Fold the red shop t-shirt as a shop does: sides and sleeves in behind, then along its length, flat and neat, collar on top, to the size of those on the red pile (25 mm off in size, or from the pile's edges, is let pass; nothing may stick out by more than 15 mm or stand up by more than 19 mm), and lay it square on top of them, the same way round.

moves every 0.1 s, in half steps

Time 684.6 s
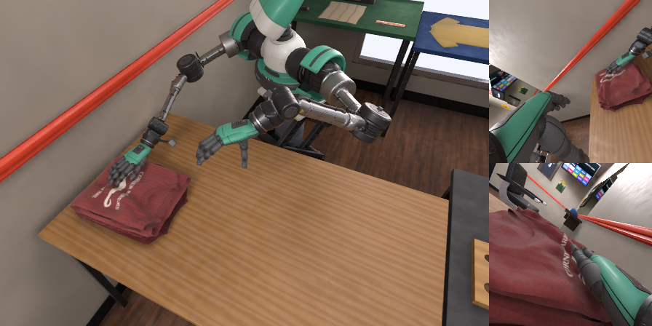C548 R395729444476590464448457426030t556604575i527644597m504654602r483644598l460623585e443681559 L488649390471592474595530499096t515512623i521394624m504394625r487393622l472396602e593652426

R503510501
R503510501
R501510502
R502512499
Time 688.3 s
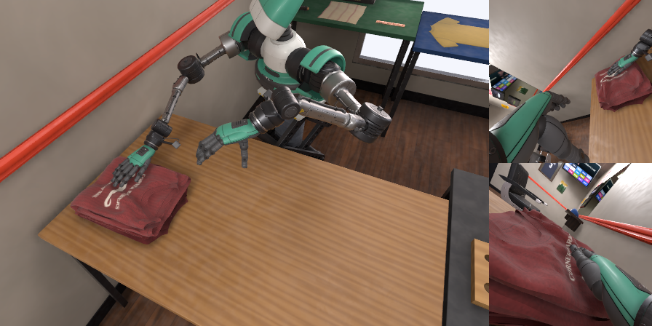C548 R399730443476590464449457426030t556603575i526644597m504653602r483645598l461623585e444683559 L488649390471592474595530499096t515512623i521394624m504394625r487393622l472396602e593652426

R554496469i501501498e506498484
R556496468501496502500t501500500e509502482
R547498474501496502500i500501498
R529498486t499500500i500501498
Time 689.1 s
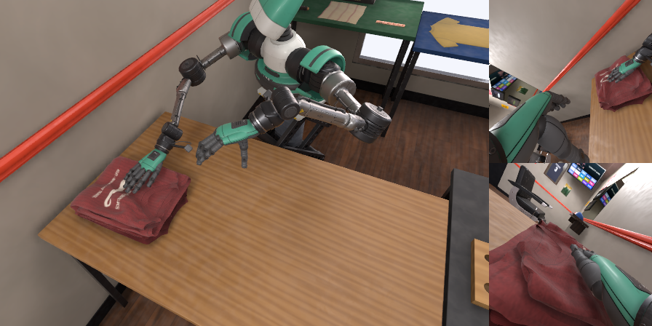C548 R411730436477591464452457424028t555604574i526641600m504653602r483645598l460623585e446683555 L488649390471592474595530499096t515512623i521394624m504394625r487393622l472396602e593652426

hold
R500500500
R500506500
R503510501
R503512501
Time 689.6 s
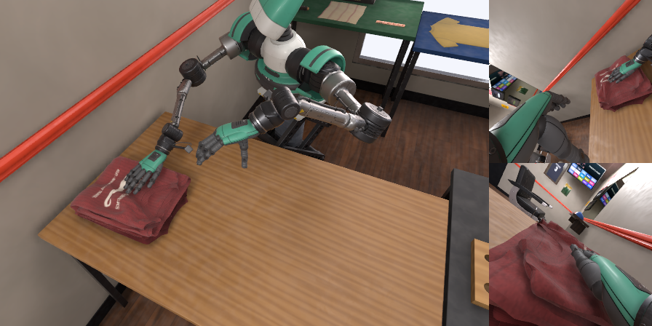C548 R411731436477591464452458424028t555604574i526641600m504653602r483645598l460623585e446684555 L488649390471592474595530499096t515512623i521394624m504394625r487393622l472396602e593652426

R503510501
R501510502
R503510501
R503512501
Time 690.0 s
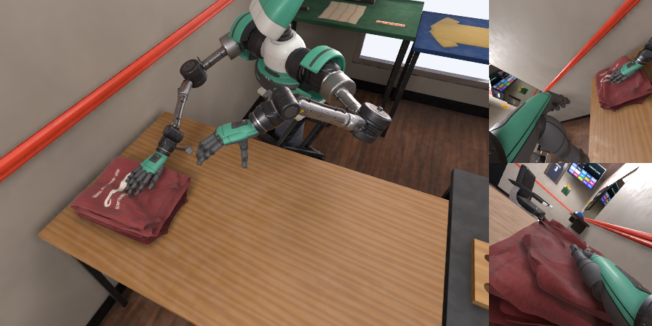C548 R411734436477591464452457424028t555604574i526641600m504653602r483645598l460623585e447685555 L488649390471592474595530499096t515512623i521394624m504394625r487393622l472396602e593652426

R503512501
R503512501
R503510501
R503510501i501503496
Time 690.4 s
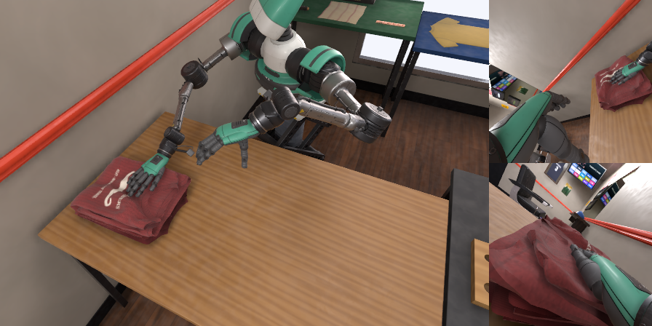C548 R412736436477590464452457424029t555604574i526641600m504653602r483645598l460623585e448687554 L488649390471592474595530499096t515512623i521394624m504394625r487393622l472396602e593652426

R500512500i501503495
R501512502i501503495
R503512501i501503495
R503514501i501503495
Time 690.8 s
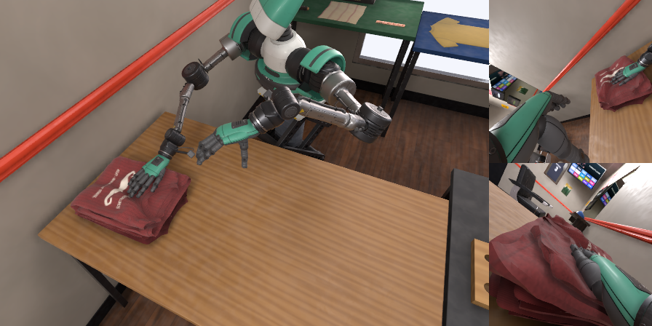C548 R412738436477590464452457424030t555604574i526644597m504654601r483645598l460623585e448688554 L488649390471592474595530499096t515512623i521394624m504394625r487393622l472396602e593652426

R503514501t500500501i501503495
R501516502i502503494
R501514502i502503493m500499502
R503516501i502504492m500498502
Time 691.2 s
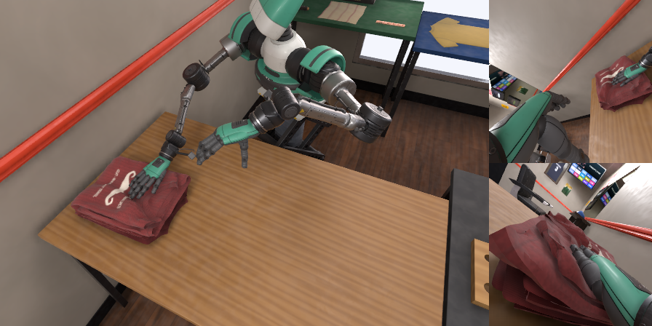C548 R412740436476590464452457424032t555604574i527647592m504655600r483645597l460623584e449689554 L488649390471592474595530499096t515512623i521394624m504394625r487393622l472396602e593652426

R503516501t501499500
R503518501i500499500m501497503l500500501
R503516501i499497505
R501514502i499497506m501497504l501499502
